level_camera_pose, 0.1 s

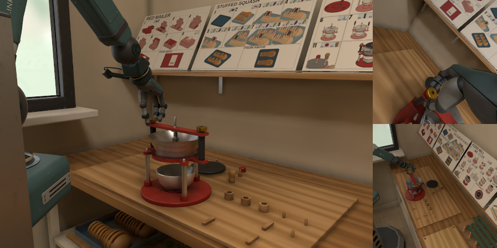R -104 159 957, 3 100 5, 53 -5 84, 34, tips 15 22 124, 24 71 125, 7 71 125. Base. Camera 382, 0 18 98, 100 0 0
R474540489503600505553495584034t500500500i500500500m500500500 B500500500

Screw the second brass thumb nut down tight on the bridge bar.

R474540489509600501544495590034
